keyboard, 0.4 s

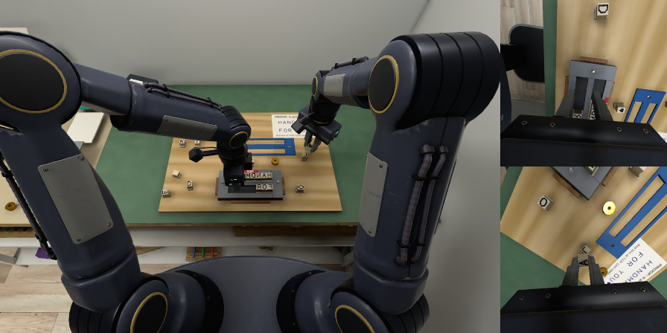R 185 598 455, 0 100 0, -68 0 73, 17. L -40 605 336, 1 100 0, -5 0 100, 33. Base. Head 0 58. Camera 1497, 0 84 54, 100 0 0

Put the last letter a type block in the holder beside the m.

R> a64 s25 q40 x17 L> a92 f1 w8 q4
